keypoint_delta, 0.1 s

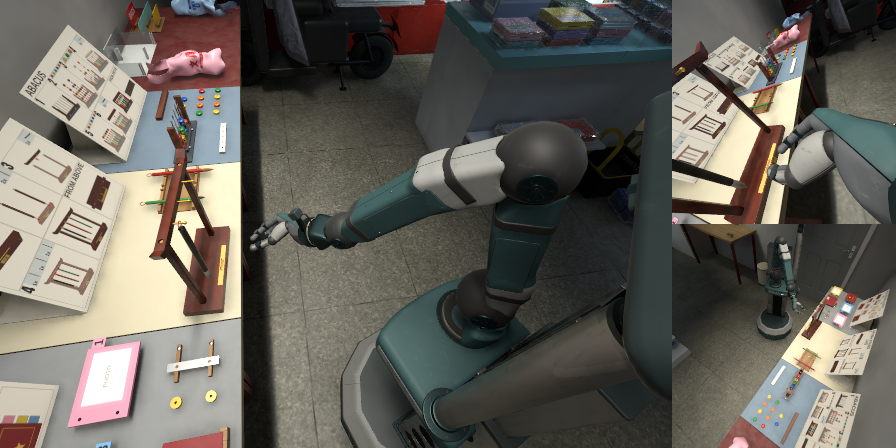R -165 644 426, -85 42 -31, -17 34 92, 11, tips 15 28 124, 16 65 125, 6 44 74. Base. Camera 1576, 3 80 60, 100 -4 0

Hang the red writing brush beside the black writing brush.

R499500501502499494500503503t500500500i500500500m500500500 B552500500
